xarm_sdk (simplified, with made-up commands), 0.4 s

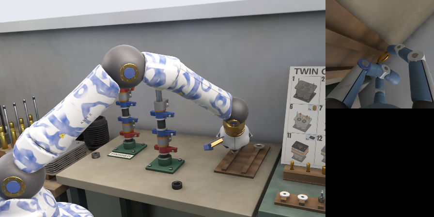R 686 -150 813, 57 39 -72, 60 41 69, 38, tips 0 28 102, 22 12 147, -24 13 148. Base. Camera -173 -727 1268, 66 69 -28, 70 -71 -9
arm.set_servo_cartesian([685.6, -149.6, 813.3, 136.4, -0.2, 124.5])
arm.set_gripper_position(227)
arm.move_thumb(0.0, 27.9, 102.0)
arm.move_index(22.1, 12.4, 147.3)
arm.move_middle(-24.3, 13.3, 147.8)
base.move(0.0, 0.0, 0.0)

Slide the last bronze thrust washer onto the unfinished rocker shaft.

arm.set_servo_cartesian([649.0, -114.4, 894.4, 136.1, -0.1, 123.7])
arm.set_gripper_position(139)
arm.move_thumb(0.0, 28.5, 102.8)
arm.move_index(13.5, 12.2, 144.6)
arm.move_middle(-15.6, 12.2, 145.2)
base.move(0.0, 0.1, 0.0)
